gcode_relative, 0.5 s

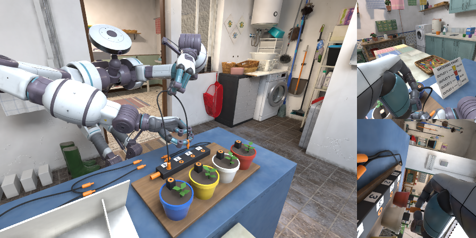R 889 -253 124, 94 -3 -34, 8 99 12, 0, tips 24 44 132, 27 69 135, 9 56 78. L 822 -280 294, -16 -47 -87, -77 61 -18, 0, tips 24 -49 133, 28 -64 135, 9 -56 79. Base. Camera 1166 -745 455, -51 76 -39, 83 56 0

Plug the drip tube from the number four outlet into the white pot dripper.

T1 G91 G1 X24.4 Y33.1 Z49.9 A2.6 B6.0 C-9.1 S0.5
T2 G91 G1 X32.0 Y21.2 Z7.8 A7.4 B-6.4 C1.1 S0.0
